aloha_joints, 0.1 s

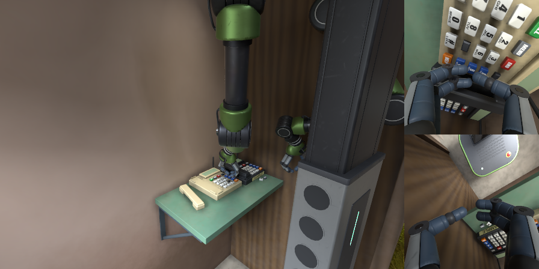R joints -19 -42 119 -31 -104 -50, 153 -255 928, 0 0 -100, 36 93 0, 14, tips 0 -16 130, 12 15 131, -12 14 130. L joints -49 7 67 -36 -59 -90, 410 -98 847, -1 -19 -98, 92 39 -8, 3, tips 0 10 129, 12 -14 131, -12 -6 128. Torso joints 826. Base. Camera -318 615 1392, 77 -56 -30, -59 -81 0
[-0.849, 0.129, 1.168, -0.630, -1.035, -1.567, 0.02, 0.000, 0.010, 0.129, 0.012, -0.014, 0.131, -0.012, -0.006, 0.128, -0.334, -0.731, 2.080, -0.533, -1.812, -0.870, 0.11, 0.000, -0.016, 0.130, 0.012, 0.015, 0.131, -0.012, 0.014, 0.130, 0.826, 0.000, 0.000, 0.000]

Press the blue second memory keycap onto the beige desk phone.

[-0.824, 0.124, 1.201, -0.500, -1.052, -1.669, 0.10, 0.000, 0.016, 0.129, 0.012, -0.018, 0.131, -0.012, -0.013, 0.129, -0.334, -0.731, 2.081, -0.533, -1.812, -0.870, 0.11, 0.000, -0.016, 0.130, 0.012, 0.015, 0.130, -0.012, 0.014, 0.129, 0.826, 0.000, 0.000, 0.000]
